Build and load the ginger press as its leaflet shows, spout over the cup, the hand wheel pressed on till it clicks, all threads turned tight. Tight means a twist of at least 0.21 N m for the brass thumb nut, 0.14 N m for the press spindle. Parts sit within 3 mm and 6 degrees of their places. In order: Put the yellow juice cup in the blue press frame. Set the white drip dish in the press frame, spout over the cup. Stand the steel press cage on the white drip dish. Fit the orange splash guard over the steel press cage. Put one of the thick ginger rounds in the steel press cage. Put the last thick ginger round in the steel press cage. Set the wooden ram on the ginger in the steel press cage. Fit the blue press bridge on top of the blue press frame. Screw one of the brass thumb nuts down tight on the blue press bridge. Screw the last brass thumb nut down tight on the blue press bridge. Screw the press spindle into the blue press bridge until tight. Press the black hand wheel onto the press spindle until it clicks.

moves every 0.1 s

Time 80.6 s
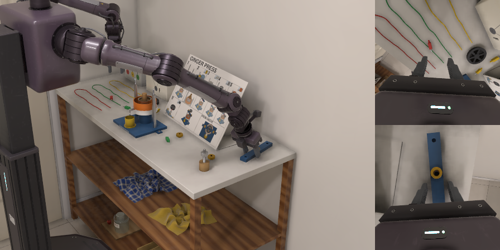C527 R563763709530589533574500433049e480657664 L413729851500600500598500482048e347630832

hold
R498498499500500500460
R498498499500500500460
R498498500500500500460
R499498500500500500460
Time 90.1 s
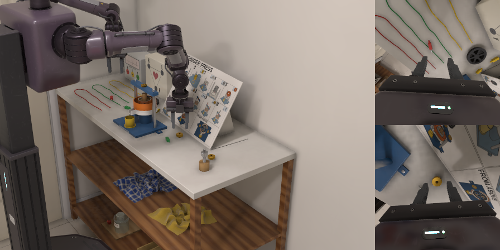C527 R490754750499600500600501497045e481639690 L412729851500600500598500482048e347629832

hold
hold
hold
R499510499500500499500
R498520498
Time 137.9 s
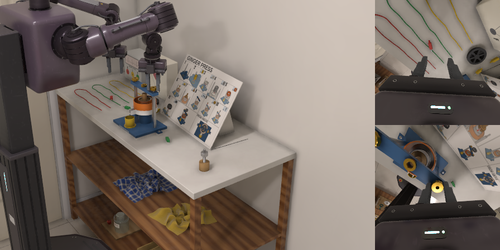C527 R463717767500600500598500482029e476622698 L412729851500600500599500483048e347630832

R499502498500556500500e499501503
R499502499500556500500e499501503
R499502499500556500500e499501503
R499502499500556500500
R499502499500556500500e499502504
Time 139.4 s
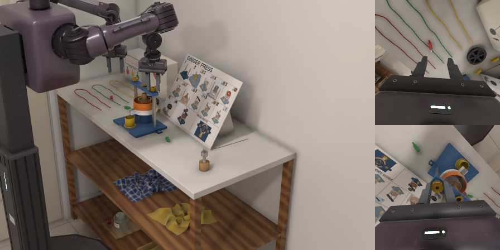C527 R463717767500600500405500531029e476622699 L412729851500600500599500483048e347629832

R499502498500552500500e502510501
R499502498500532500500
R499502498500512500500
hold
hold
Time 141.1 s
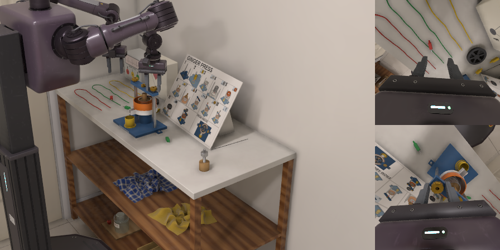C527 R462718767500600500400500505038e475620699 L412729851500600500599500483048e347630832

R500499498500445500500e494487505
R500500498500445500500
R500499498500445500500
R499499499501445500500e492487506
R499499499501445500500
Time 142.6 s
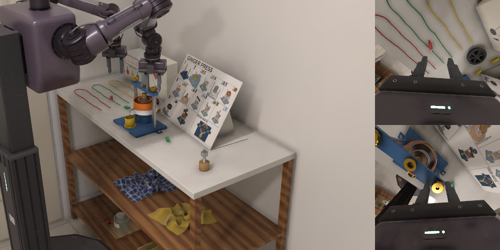C527 R463718767500600500600500496038e470610702 L412729851500600500599500483048e347630832

R500499498500445500500
R500500498500445500500e499500502
R499499499500445500500e500502502
R499499499500445501500e500503503
R500499498500445500500
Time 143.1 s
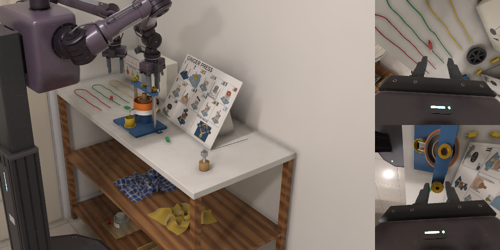C527 R462717767500600500554500584038e470609702 L412729851500600500599500483048e347630832

R500500498500449500462
R499499498500468500500
R500499499500489500500
hold
hold
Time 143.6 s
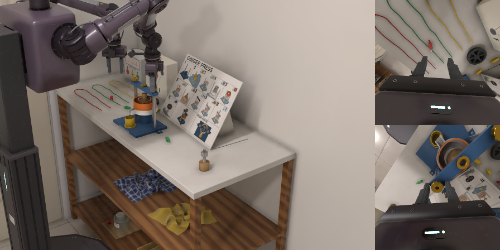C527 R463717767500600500507500600031e468606703 L412729851500600500599500483048e347629832

hold
hold
hold
R500499499501523500500
R500499499501547500500
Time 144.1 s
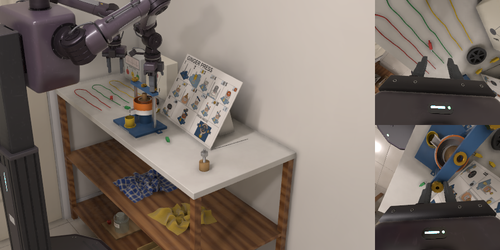C527 R463718767500600500531500595029e469608703 L412729851500600500599500483048e347630832

R500500499500555500500
R500500499501555500500
R500500499501555500500
R500500499500555500500
R500500499500555500500e505512499
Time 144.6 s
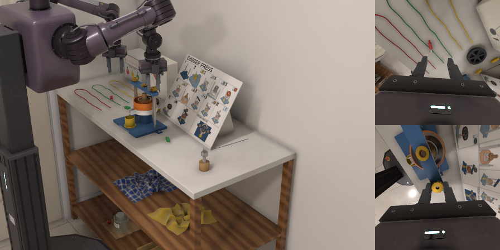C527 R463718767500600500598500520029e474616700 L412729851500600500599500483048e347629832

R500500499500555500500
R500500499500554499500
R500500499500555499500
R500500499500555500500
R500500499500555500500e500503502
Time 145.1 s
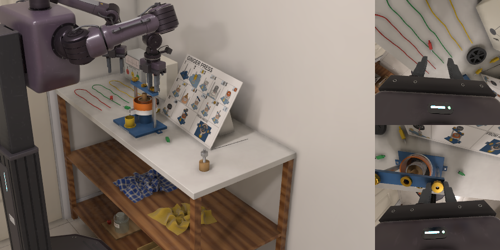C527 R463718767499600500567500426029e476623698 L412729851500600500599500483048e347629832

R500500499500555499500
R500500499500556499500e499500502
R500500499500556500500e499499502
R500500499500555500500e499498502
R500500499500555500500e499500503
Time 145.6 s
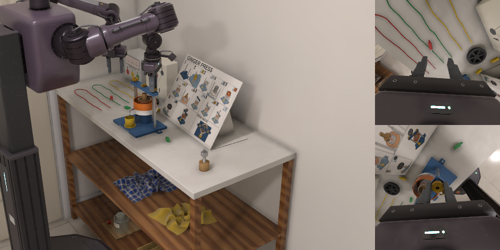C527 R463718767500600500468500405029e476622698 L412729851500600500599500483048e347629832

R500500499500555500500e500503502
R500500499500555500500e499500502
R500500499500555500500e499501503
R500500499500555500500e499500503
R500500499500555500500
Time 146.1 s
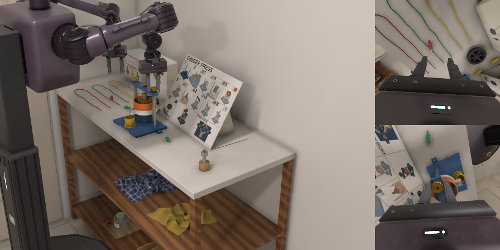C527 R463718767500600500402500480029e476622698 L412729851500600500599500483048e347629832

R500500499500555500500e499501503
R500500499500555500500
R500500499500555500500e501507501
R500500499500552500500e500504502
R500500499500532500500
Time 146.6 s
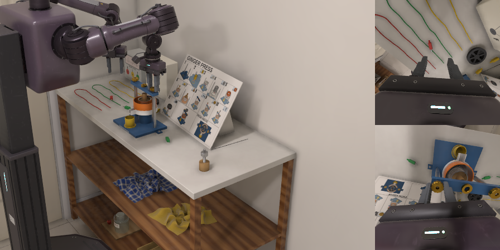C527 R463718767500600500429500570029e477624698 L412729851500600500599500483048e347630832

hold
hold
R500500499500500500500
R500500499500500500510
hold
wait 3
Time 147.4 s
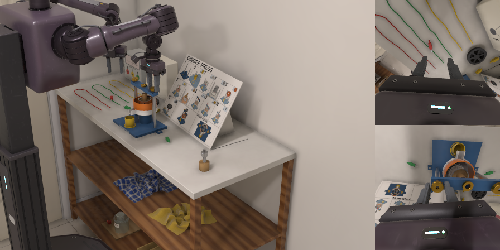C527 R463718767500600500432500573039e477625698 L412729851500600500599500483048e347629832

R499499498
R499499498500496500500
R499499498500475500500
R499499498500453500500e496490504
R499499498500443500500
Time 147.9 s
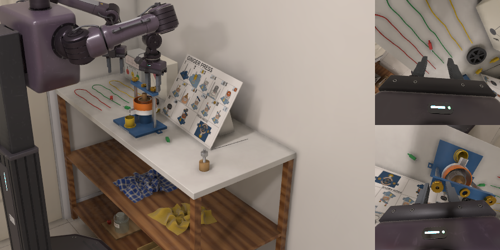C527 R463718767500600499410500543039e476622699 L412729851500600500599500483048e347629832

R500499499501441500500e494486504
R500500499501441500500
R499499498500441500500
R499499498500441500500e492486507
R500499499500442500500
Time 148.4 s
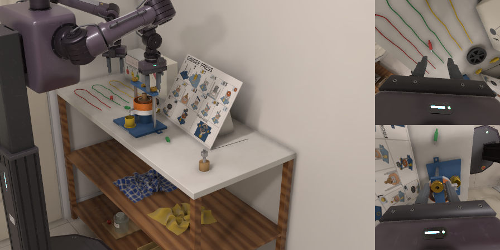C527 R462718767500600500422500437039e473614700 L412729851500600500599500483048e347629832

R500500499500442500500
R500500498500441500500
R500499498500441500500e495494504
R500499498500441500500e499501503
R499500498500441500500e501503501
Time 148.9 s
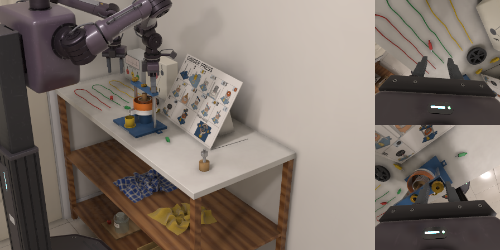C527 R463718767500600499522499403039e470610702 L412729851500600500599500483048e347630832

R500500498501442500500e500501502
R500499499501442500500e500502502
R500499499500441500500e500502502
R500500498500441500500e500502502
R500499498500441500500e500502502
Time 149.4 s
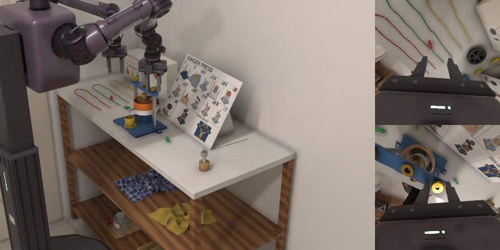C527 R463718767500600500597500477039e470610702 L412729851500600500599500483048e347629832

R500499498500441500500
R499499498500442500500e499501503
R499499499500441500500e502505501
R500500499500445500462e501504502
R500500498500466500500
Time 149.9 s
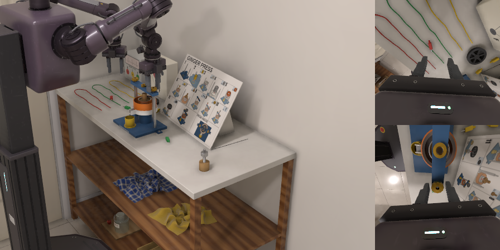C527 R463718767500600500565500576039e470610702 L412729851500600500599500483048e347629832

hold
hold
R500499498500500500500
hold
R500499499500504500500
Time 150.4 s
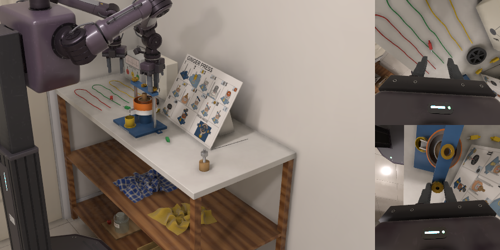C527 R462718767500600500557500582029e470610702 L412729851500600500599500483048e347629832

R500499499500525500500
R500499499500547500500
R500499499500557500500
R500499498500558500500
R500499498501559500500
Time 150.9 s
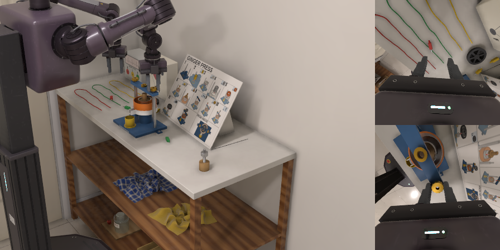C527 R463718767500600500597500526029e474616700 L412729851500600500599500483048e347629832

R500499498500559500500e505514499
R500499498500559500500
R499499498500559500500
R499499499500558500500e501507502
R499499499500558500500e499501503
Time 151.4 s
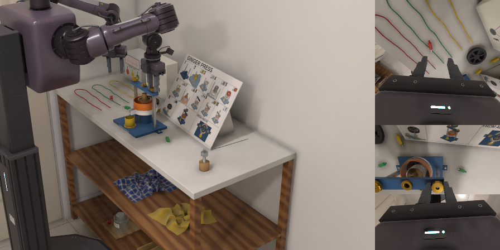C527 R463718767500600500557500418029e476623698 L412729851500600500599500483048e347629832

R499499499500559500500e499500503
R499499498500559500500e499501503
R499499499500559500500e500504502
R499499499500559500500e499501503
R499499499500559500500e499501503
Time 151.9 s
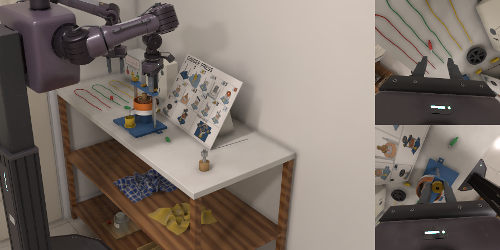C527 R463718767500600500451500413029e476623698 L412729851500600500599500483048e347629832

R499499499500559500500e499500503
R499499499500559500500e499501503
R500499499500558500500e499500503
R500499499500559500500e499502503
R500499499500559500500e499501503
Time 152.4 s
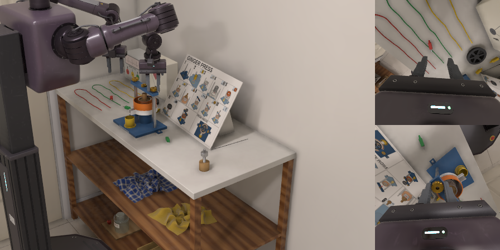C527 R463718767500600500400500506029e476623698 L412729851500600500599500483048e347629832

R500499499500559500500e500504502
R500499499500555500500
R500499499500534500500
R500499499500512500500
hold
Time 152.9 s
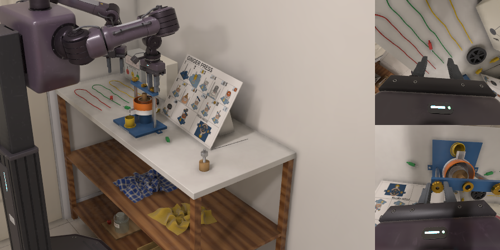C527 R462718767500600500431500573029e477626698 L412729851500600500599500483048e347630832

hold
R500499499500500500510
R500499499500500500509
hold
hold
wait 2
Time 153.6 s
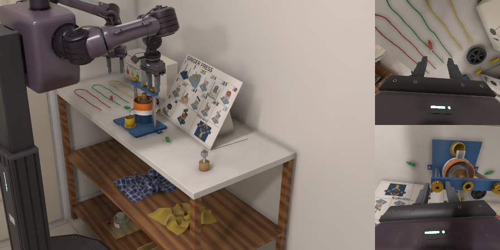C527 R463718767500600500432500573038e477626698 L412729851500600500599500483048e347630832

R499500498500496500500
R499500498500475500500e497493504
R499499498500453500500
R500499498500443500500
R500500498500441500500e494488506
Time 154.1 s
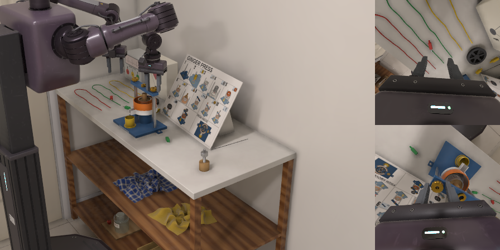C527 R463718767500600500403500522038e476622699 L412729851500600500599500483048e347629832

R500499499500441500500
R499499499500441500500
R499499498500441500500e493487506
R500499498500441500500
R500499498500442500500e491485506
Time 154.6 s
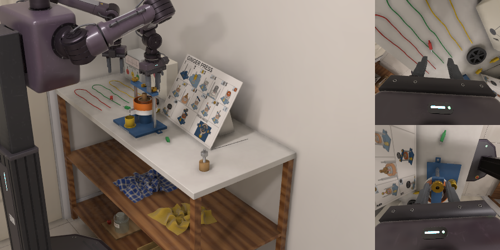C527 R462718767500600500438500422038e472614701 L412729851500600500599500483048e347629832

R500500498500442500500
R500499499501441500500e496494503
R500499499501441500500e500501501
R500500498500442500500e499501503
R500500498500441500500e500502503
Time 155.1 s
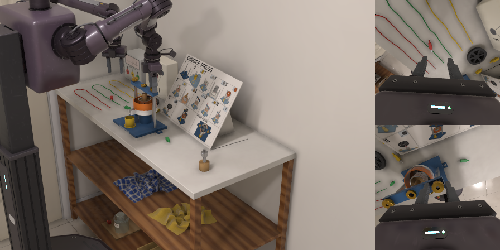C527 R462718767500600500542500409038e470610702 L412729851500600500599500483048e347630832

R500499498500441500500e501503502
R500499498500441500500e500502502
R500499498500441500500e499502503
R499499499500442500500
R499499499501442500500e499501502
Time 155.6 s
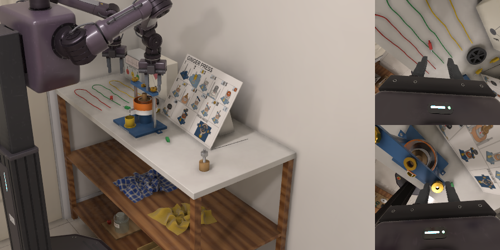C527 R463718767500600499600500499038e470609702 L412729851500600500599500483048e347629832

R500499498501441500500e502505500
R500500498500441500500e500502502
R500500498500445500462e500503503
R500500498500466500500
R500499498500488500500
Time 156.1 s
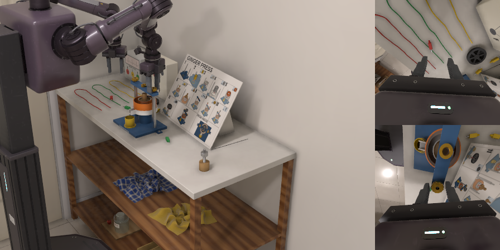C527 R463718767500600500558500581038e470610702 L412729851500600500599500483048e347630832

hold
hold
hold
R499500499500505500500
R499500499500525500500
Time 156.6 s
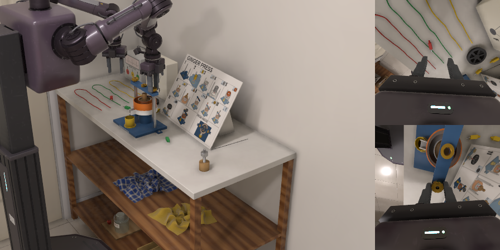C527 R463718767500600500559500581029e470610702 L412729851500600500599500483048e347630832

R499500499500547500500
R499500499500557500500
R500500499500559500500
R500500499500559500500
R500500499500559500500
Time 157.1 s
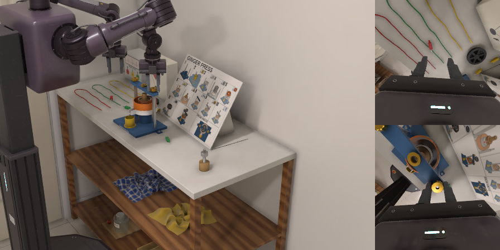C527 R463718767500600500600500493029e474618700 L412729851500600500599500483048e347630832

R500500499500559500500
R500500499500559500500e504514500
R500500499500559500500e501504501
R500500499500559500500e500501501
R500500499500559499500e499501503
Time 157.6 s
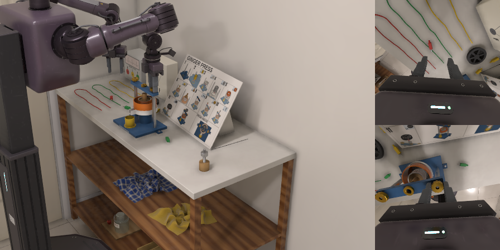C527 R462718767500600500537500407029e476623698 L412729851500600500599500483048e347629832

R500500499500559499500e499502503
R500500499500559500500e499499502
R500500499500558500500e499501503
R500500499500559500500e499500503
R500500499500559500500e500502502
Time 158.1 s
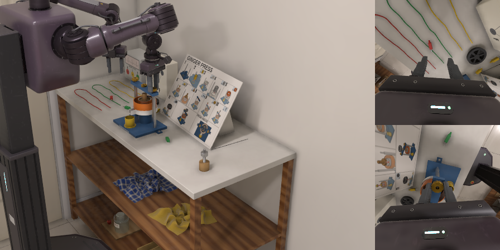C527 R463718767500600500432500426029e476623699 L412729851500600500599500483048e347629832

R500500499500558500500e499500503
R500500498500559500500e499501502
R500500498500559500500e499500502
R500500498500558500500e500503502
R500500498500559500500
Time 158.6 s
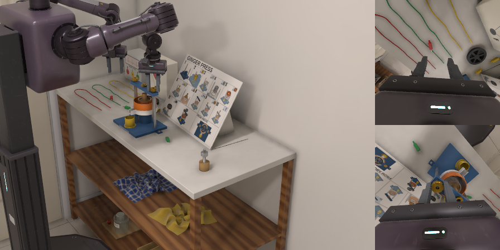C527 R463718767500600500404500528029e476623698 L412729851500600500599500483048e347629832

R500500499500555500500e502511501
R500500499500534500500
R500500499500512500500
hold
hold
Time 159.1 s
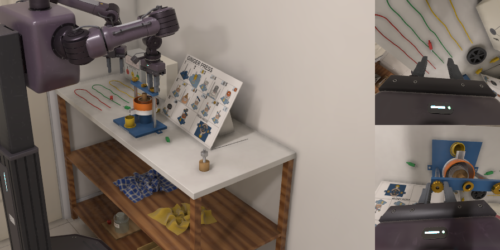C527 R463718767500600500432500573029e477626698 L412729851500600500599500483048e347630832

R500500498500500500510
hold
hold
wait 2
R499500499
R499499499500495500500
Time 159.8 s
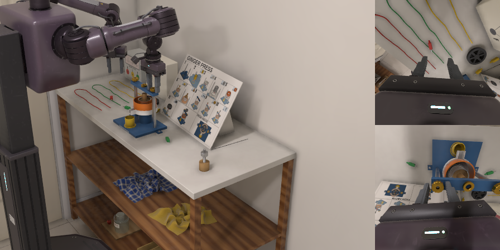C527 R463718767500600500432500573039e477626698 L412729851500600500599500483048e347630832

R499499499500475500500
R499499498500454500500
R499499498500444500500e495487505
R500499499500442500500
R500499499500442500500
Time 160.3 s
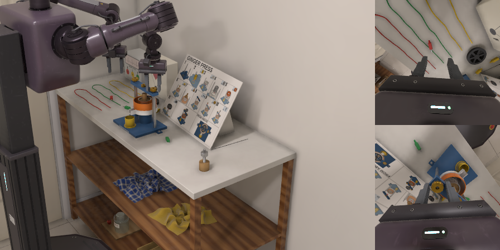C527 R462718767500600500400500501039e476621699 L412729851500600500599500483048e347629832

R500500498501442500500e494487505
R500499498501442500500
R500499498500442500500
R499499498500443500500e491487508
R500499499501442500500
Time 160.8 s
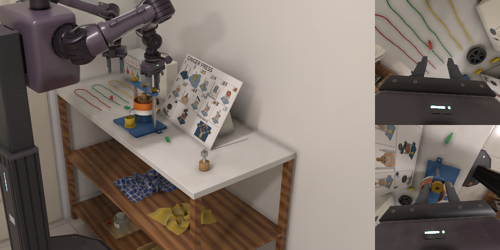C527 R462718767500600500454499411039e472613701 L412729851500600500599500483048e347629832

R500499499501442500500
R499499498500442500500e496496505
R500499498500442500500e500503503
R500500499500442500500e500503502
R500500499500442500500e499501502
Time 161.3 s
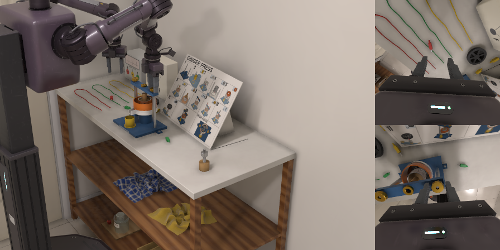C527 R463718767500600500559500419039e470611702 L412729851500600500599500483048e347630832

R500499498501442500500e500501502
R500499498501442500500e500501502
R500500498500442500500e500503502
R500500498500442500500e500503503
R499499499500442500500e499500503
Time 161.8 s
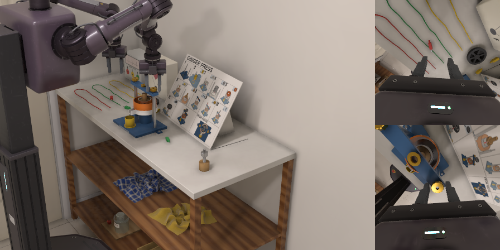C527 R463718767500600500599500516039e470610702 L412729851500600500599500483048e347629832

R499499499500443500500e499501503
R500499498500442500500e500502502
R500499498500442500500e500502501
R500500498500442500500
R500500499500442500500
